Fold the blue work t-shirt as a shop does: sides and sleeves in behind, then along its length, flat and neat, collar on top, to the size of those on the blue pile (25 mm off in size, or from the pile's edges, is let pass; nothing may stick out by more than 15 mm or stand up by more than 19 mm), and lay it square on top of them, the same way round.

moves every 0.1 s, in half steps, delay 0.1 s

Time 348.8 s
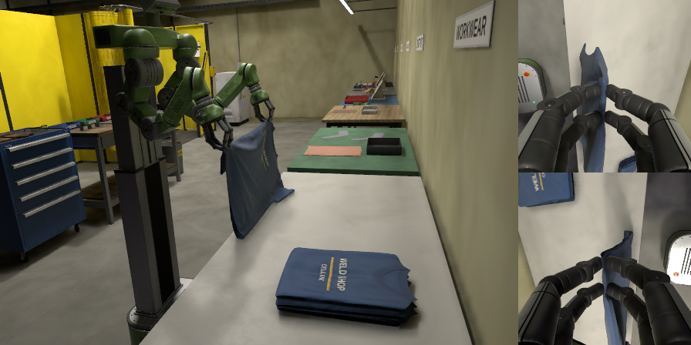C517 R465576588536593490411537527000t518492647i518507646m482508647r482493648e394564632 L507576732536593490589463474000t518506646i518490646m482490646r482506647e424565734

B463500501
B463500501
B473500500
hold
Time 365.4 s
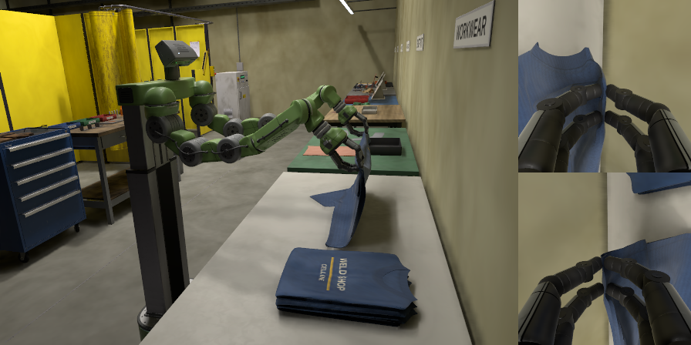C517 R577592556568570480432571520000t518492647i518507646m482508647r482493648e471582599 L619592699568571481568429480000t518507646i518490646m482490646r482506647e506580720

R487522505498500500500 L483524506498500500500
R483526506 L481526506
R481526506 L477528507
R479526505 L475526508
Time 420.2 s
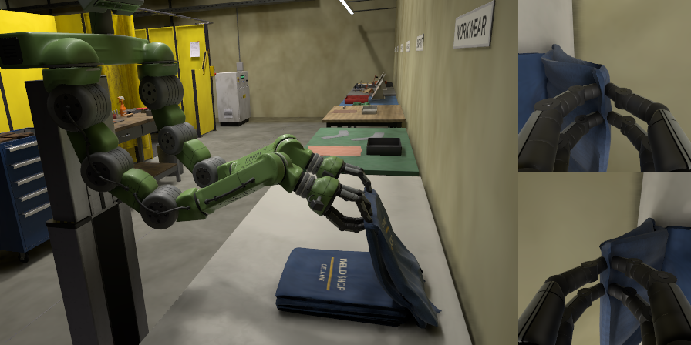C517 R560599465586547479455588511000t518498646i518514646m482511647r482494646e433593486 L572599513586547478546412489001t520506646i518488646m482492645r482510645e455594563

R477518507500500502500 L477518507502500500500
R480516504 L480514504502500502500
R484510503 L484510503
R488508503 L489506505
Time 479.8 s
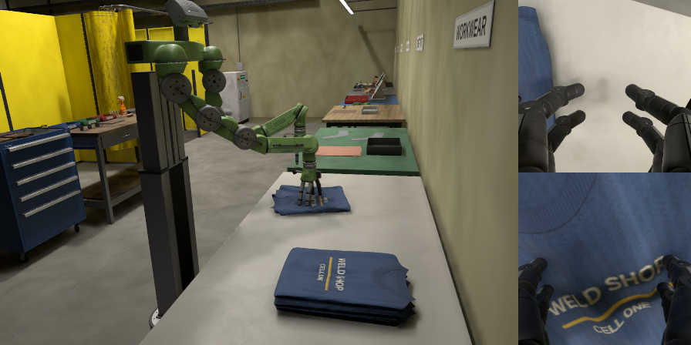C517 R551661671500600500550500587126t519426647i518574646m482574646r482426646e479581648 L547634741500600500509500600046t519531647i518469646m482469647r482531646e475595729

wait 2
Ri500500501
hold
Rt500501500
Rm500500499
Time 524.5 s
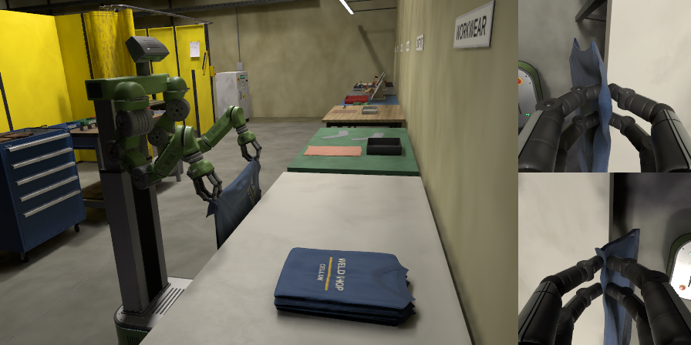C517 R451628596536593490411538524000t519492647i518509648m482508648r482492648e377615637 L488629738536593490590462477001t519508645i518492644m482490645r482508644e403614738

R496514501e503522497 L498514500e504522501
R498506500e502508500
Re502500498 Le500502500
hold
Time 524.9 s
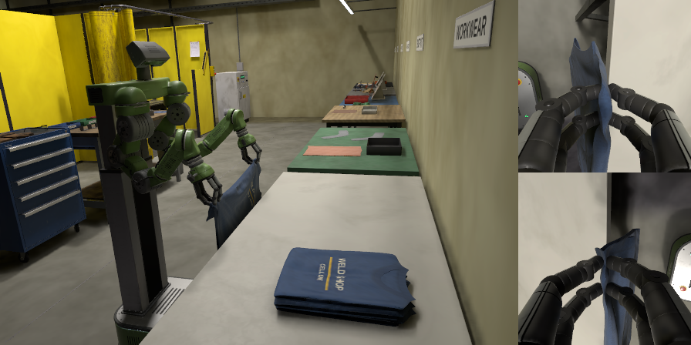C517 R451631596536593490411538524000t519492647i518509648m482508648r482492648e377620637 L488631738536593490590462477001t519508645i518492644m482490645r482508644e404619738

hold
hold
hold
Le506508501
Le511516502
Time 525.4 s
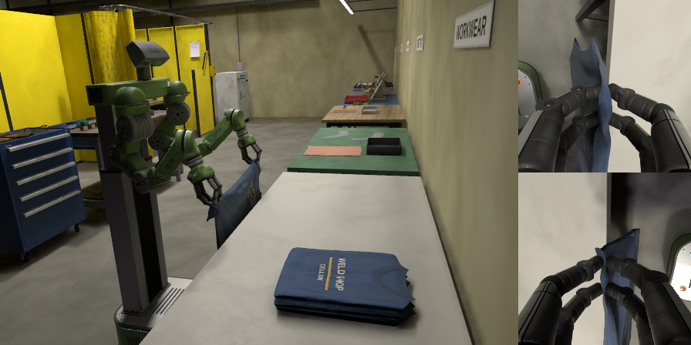C517 R451631596536593490411538524000t519492647i518509648m482508648r482492648e377620637 L488631738536593490590462477001t519508645i518492644m482490645r482508644e404619738

hold
hold
hold
hold
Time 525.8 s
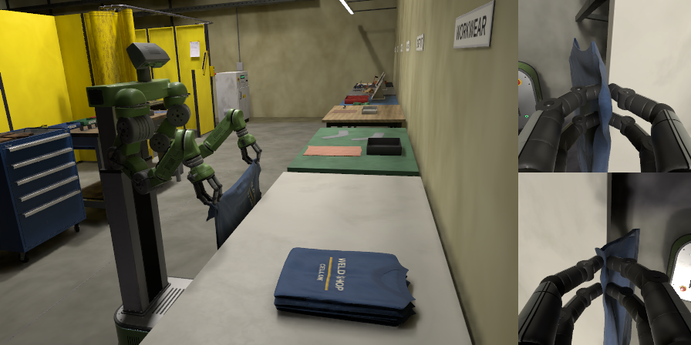C517 R451631596536593490411538524000t519492647i518509648m482508648r482492648e378620637 L488631738536593490590462477001t519508645i518492644m482490645r482508644e405621738

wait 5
B502500500
B510500500
B522500499
B536500499
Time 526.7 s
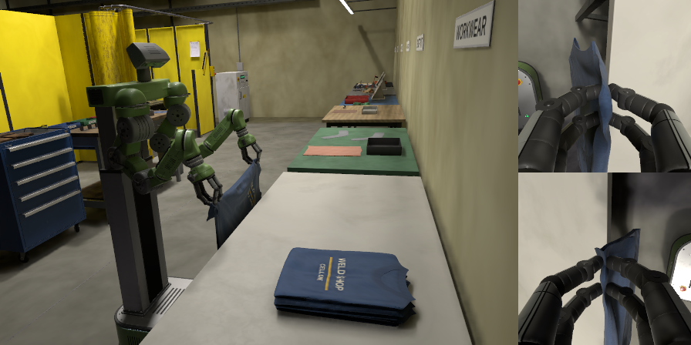C517 R451631596537592490411538524000t519492647i518509648m482508648r482492648e379620636 L489631738537592490590462477001t519508645i518492644m482490645r482508644e406621738

B546500498
B550500498
B549500498
B543500499
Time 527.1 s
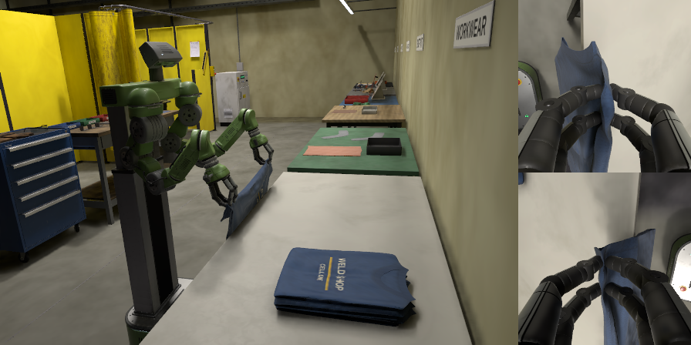C517 R469632591536593490411538524000t519492647i518509648m482508648r482492648e396620632 L507632732536593490590462476001t519508645i518492644m482490645r482508644e424621733

B532500499
B517500499
hold
hold
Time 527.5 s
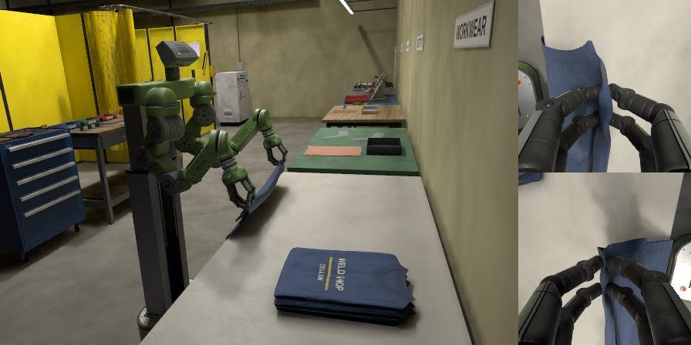C517 R483632587536593490411537525000t519492647i518509648m482508648r482492648e409620628 L522632728536593490590463476001t519508645i518492644m482490645r482508644e437621729

hold
hold
hold
hold
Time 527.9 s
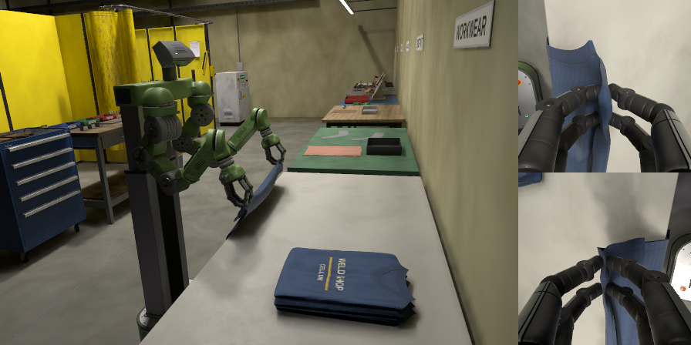C517 R481631587537592489411538525000t519492647i518509648m482508648r482492648e408620628 L519631729537592490589462476001t519508645i518492644m482490645r482508644e437621729

hold
hold
hold
R500498500 L500498500
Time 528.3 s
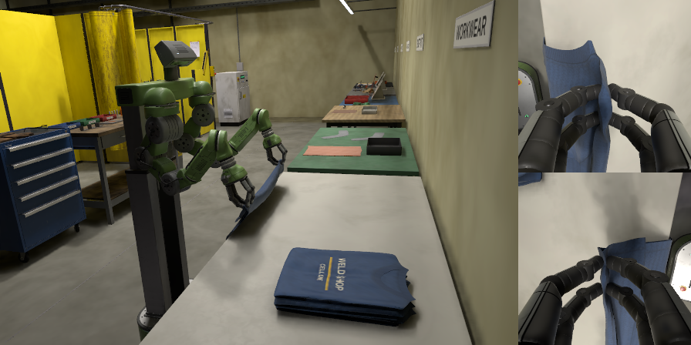C517 R482631587536593490411538525000t519492647i518509648m482508648r482492648e409620628 L520631728536593490589462476001t519508645i518492644m482490645r482508644e437621729

R504498499 L504498499
R508496498 L508496498
R510492498500500498500 L510492498500500498500
R513488495499500496500 L514488497499500496500
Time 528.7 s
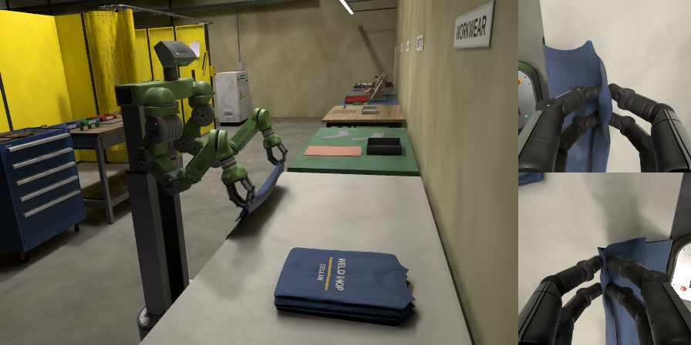C517 R483631587536593490411538525000t519492647i518509648m482508648r482492648e410620628 L521631728536593490590462476001t519508645i518492644m482490645r482508644e438621729

R517486494 L518486498499500496500
R523484493499498496500 L522484497499500496500
R527484494499498496500 L526484496499500496500
R531482493499500494500 L530482496499500494500
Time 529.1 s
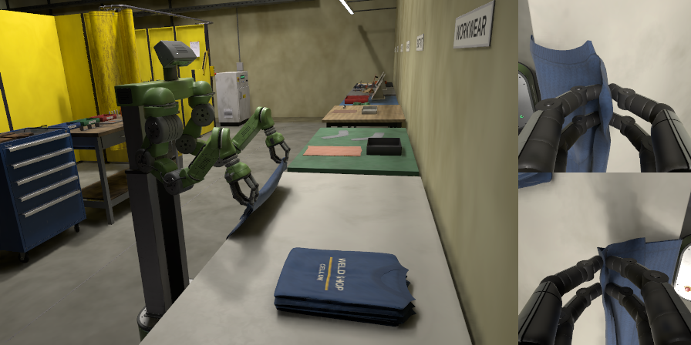C517 R487629586538592489411540524000t519492647i518509648m482508648r482492648e413619626 L525629727538592489589460477001t519509645i518492644m482490645r482508644e442620730

R533480491499500494500 L534480495499500494500
R537478490499500494500 L535478492499500494500
R541474489497500495500 L539474491500502492500
R543474489496500493500 L543474491500502492500
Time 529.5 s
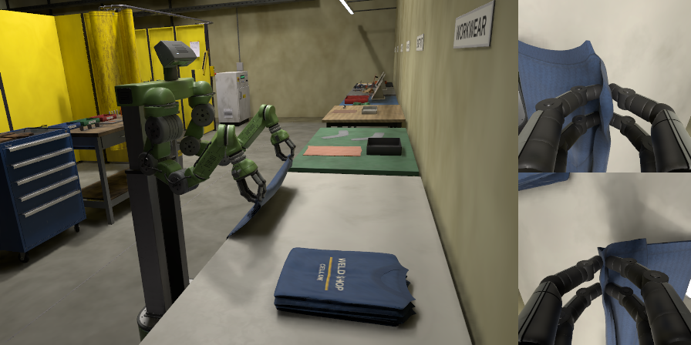C517 R494625584541590489413543524000t519492647i518509648m482508648r482492648e419618622 L533625726541590489588457477001t519509645i518492644m482490645r482508644e449618730

R546474488498498492500 L547474490498500492500
R548472487498498492500 L549474489498500492500
R552472485498500492500 L551472489498500492500
R554472484498500490500 L552472486498500492500
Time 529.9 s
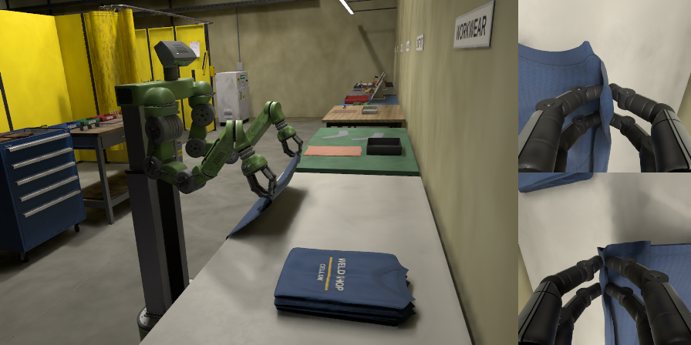C517 R505619581545588488415547523000t519492647i518509648m482508648r482492648e427615618 L543620723545588488585453477001t519509645i518492644m482490645r482508644e458616729

R554470486498500490500 L554472486498500490500
R556470486496500491500 L556472486498500490500
R558470483496500491500 L558470485498500490500
R560470483498500490500 L560470485498500490500
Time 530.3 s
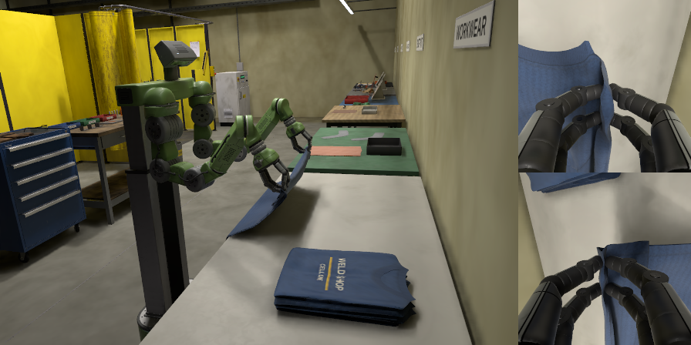C517 R517614578550586487417552522000t519492647i518509648m482508648r482492648e436612614 L555614720550586487583448478001t519509645i518492644m482490645r482509644e468613729

R560470483498500490500 L560470483498500490500
R560470485498500490500 L560470483498500490500t499479488
R560470485498500490500 L560472485498500490500
R560472485496500491500 L560474485496500491500
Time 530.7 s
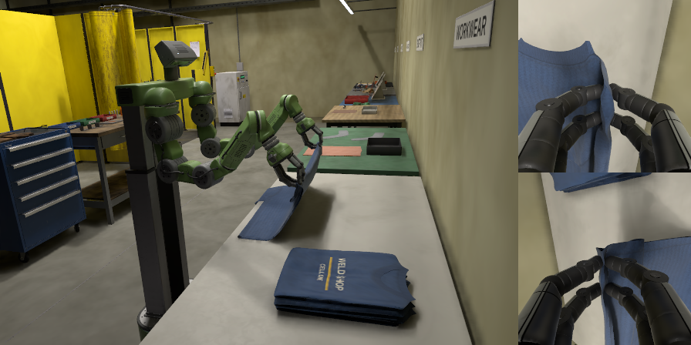C517 R531608574555582486420557521000t519492647i518509648m482507648r482492648e446608610 L569608717555583486580444478001t519509645i518492644m482490645r482509644e478609727

R560474485496500491500 L560474485496500491500
R558474483498500490500 L560474485498500490500
R558476483498500492500 L558476485498500490500
R556478484498500492500 L556478484498500492500
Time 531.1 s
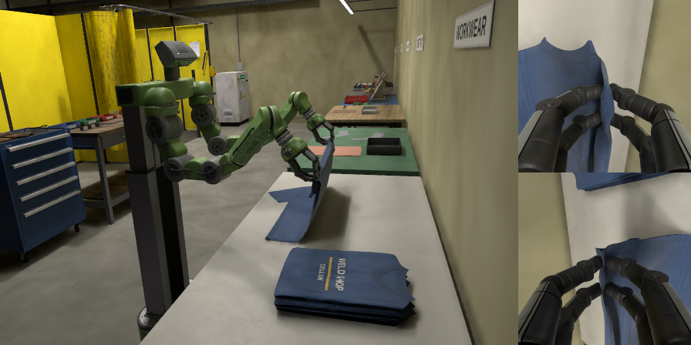C517 R544602570559579484424561520000t519492647i518508648m482507648r482492648e454603607 L583603713559579484577439480001t519509645i518492644m482490645r482509644e487604726

R554478486498500492500 L554480486498500492500
R552480486498500492500 L552480486498500492500
R550480487496500493500 L550482487498500492500
R548482485496500493500 L548484487498500492500
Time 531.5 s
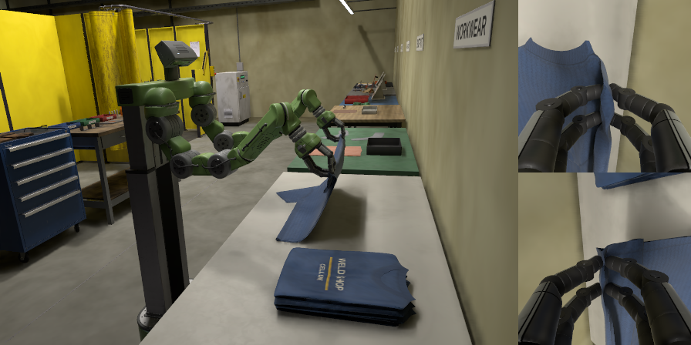C517 R557598567562576484426565520000t519492647i518508648m482507648r482492648e462596604 L595599710562576483574435481001t519509645i518492644m482490645r482509645e494598724

R544484486498500492500 L545486488498500492500
R540486487499500494500 L541486489
R537488490499500494500 L539486489501500494500
R535488490499502494500 L535488492501500494500
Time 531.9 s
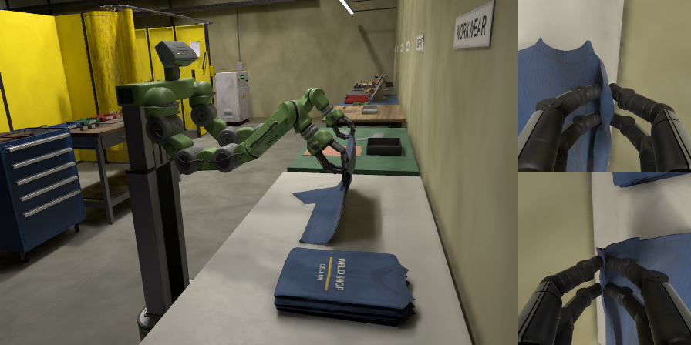C517 R567595564565574483429568519000t519492647i518508648m482507648r482492648e467590603 L605596707565574482571433481001t519509645i518492644m482490645r482509645e500592723

R531490491 L529490494499500494500
R525490492499500496500 L525490494
R520492496 L521492495499500496500
R515492495497500497500 L516492497
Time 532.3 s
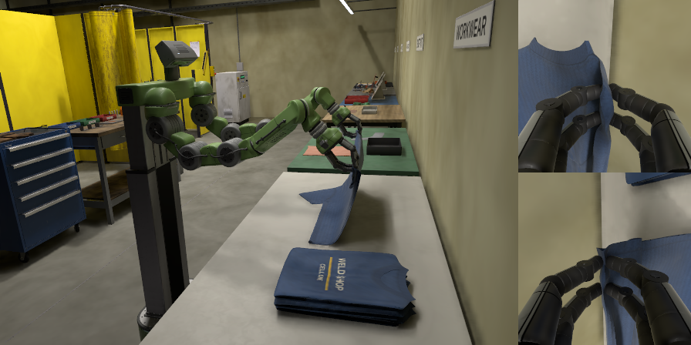C517 R575593562567572482430569519000t519492647i518508648m482507648r482492648e471585602 L613594705567572482570431482001t519509645i518492644m482490645r482509645e503587722

R512492497 L511494495499500496500
R508494498 L508496498
R504496499500500498500 L504496499
hold
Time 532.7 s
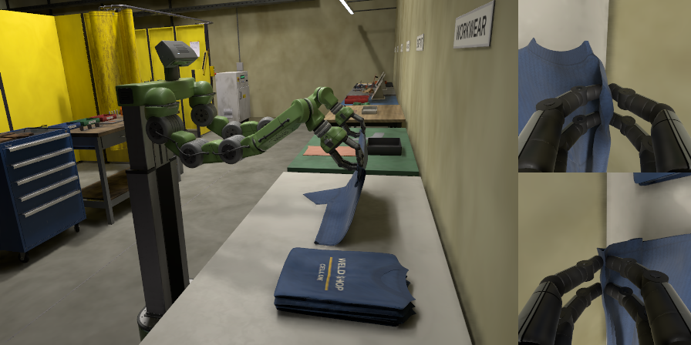C517 R578592561568571481431570518000t519492647i518508648m482507648r482492648e472583601 L616593704568571482568429482001t519509645i518492644m482490645r482509645e505584722

hold
hold
hold
hold
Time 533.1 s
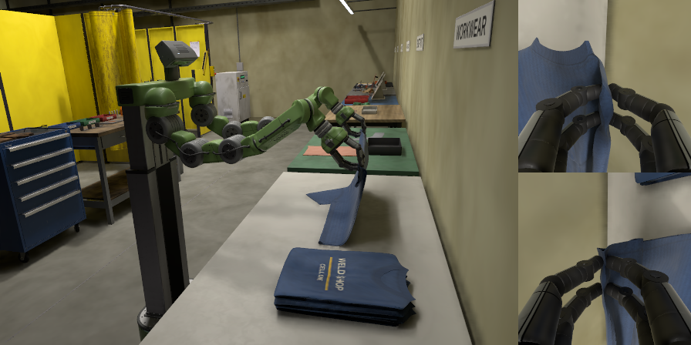C517 R578592561568571481432571518000t519492647i518508648m482507648r482492648e472583601 L617593704568571482568429482001t519509645i518492644m482490645r482509645e505584722

hold
R494498501
hold
R496498501
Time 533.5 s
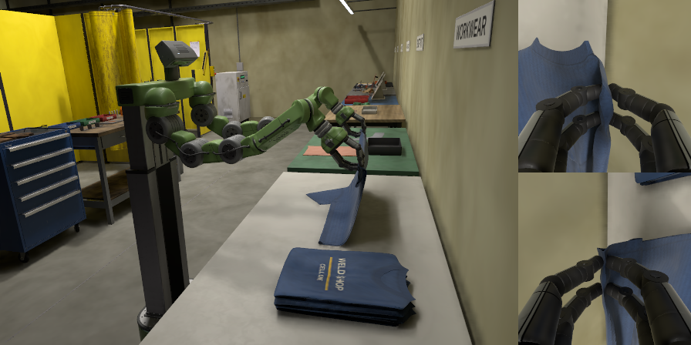C517 R578592561568571481432571518000t519492647i518508648m482507648r482492648e472583601 L617593704568571482568429482001t519509645i518492644m482490645r482509645e505584722

hold
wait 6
R496500501 L496500501
R496502501 L494502501
R494506501 L494506501
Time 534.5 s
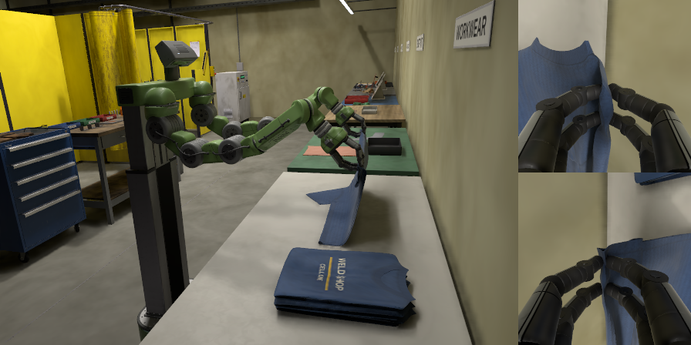C517 R578592561568571481432571518000t519492647i518508648m482507648r482492648e472583601 L617594704568571482568429482001t519509645i518492644m482490645r482509645e505584722

R492510502 L493508504
R491516504 L491512504
R491518504 L486516503
R489524505 L484520503
